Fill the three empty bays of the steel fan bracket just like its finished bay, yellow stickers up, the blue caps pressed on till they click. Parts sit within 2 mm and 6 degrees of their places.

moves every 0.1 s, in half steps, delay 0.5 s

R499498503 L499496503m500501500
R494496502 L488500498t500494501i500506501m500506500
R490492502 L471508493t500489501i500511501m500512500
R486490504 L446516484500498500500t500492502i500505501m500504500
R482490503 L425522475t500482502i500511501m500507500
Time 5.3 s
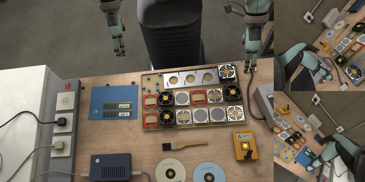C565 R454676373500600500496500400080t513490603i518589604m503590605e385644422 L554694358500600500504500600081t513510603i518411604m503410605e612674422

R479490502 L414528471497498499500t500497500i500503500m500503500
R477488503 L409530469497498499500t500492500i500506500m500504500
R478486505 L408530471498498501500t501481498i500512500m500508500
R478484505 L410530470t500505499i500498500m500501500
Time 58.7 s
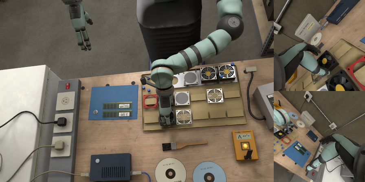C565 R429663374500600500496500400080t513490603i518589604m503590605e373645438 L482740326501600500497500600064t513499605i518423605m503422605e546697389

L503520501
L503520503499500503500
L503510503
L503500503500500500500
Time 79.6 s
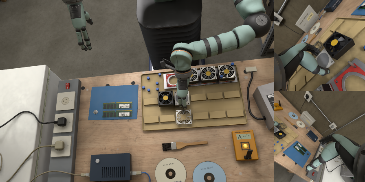C565 R429663374500600500496500400080t513490603i518589604m503590605e373645438 L499747345500600498502502600057t513496604i518426605m504425605e571705394

L474498582502496499500
L482506560
L489514535
L496510517
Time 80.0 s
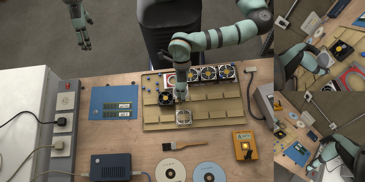C565 R429663374500600500496500400080t513490603i518589604m503590605e373645438 L498735350500600498502502600057t513496604i518426605m504426605e571698392

L500502506
hold
hold
L503500503501498502500t500494500i500504500
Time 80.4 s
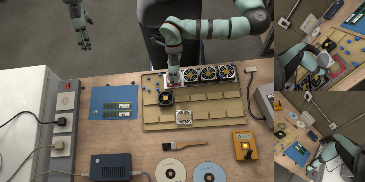C565 R429663374500600500496500400080t513490603i518589604m503590605e373645438 L492735366500600498499502600057t513496604i518426605m504426605e567696391

L503504501500496504500t501489500i500508500m500503500
L503506501t501483499i500512500m500505500
L502510504501498502500t501482499m500506500
L502522504t501481499i499513500m500507500
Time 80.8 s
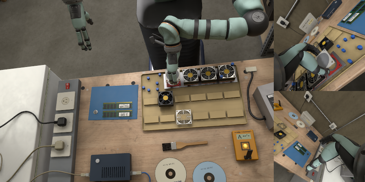C565 R429663374500600500496500400080t513490603i518589604m503590605e373645438 L491737367500600499499501600057t513496604i518426605m504426605e566697391

L501534502i499513499
L501538502
L502536504
L502522504
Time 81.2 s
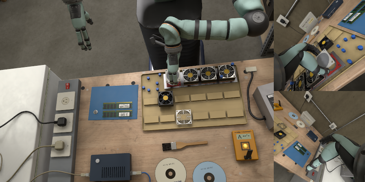C565 R429663374500600500496500400080t513490603i518589604m503590605e373645438 L491738367498600499497501600055t513495604i518427605m504426605e567698391

hold
hold
Lt501486499i500510499m500505499
Lt500495500i500503500m500502500
